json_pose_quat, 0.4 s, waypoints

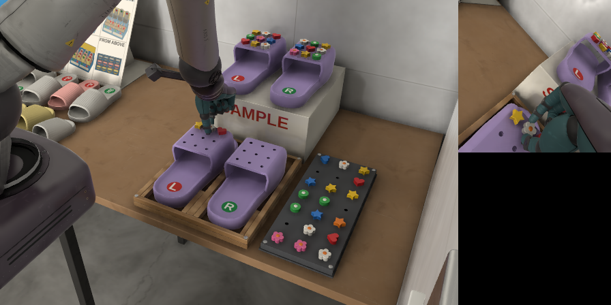R 530 -67 84, 3 1 -100, 96 28 3, 10, tips 16 28 124, 16 61 126, 7 44 68, -10 41 60, -21 40 55. Base. Camera -232 -516 656, 71 37 -59, 46 -89 0
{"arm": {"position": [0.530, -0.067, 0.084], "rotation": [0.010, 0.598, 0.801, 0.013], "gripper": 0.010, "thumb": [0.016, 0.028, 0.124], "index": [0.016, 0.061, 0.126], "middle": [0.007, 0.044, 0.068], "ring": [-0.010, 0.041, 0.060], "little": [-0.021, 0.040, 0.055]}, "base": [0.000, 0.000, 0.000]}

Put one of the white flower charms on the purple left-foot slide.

{"arm": {"gripper": 0.019, "thumb": [0.015, 0.021, 0.124], "index": [0.015, 0.071, 0.125], "middle": [0.007, 0.044, 0.070], "ring": [-0.010, 0.041, 0.061], "little": [-0.021, 0.040, 0.056]}}
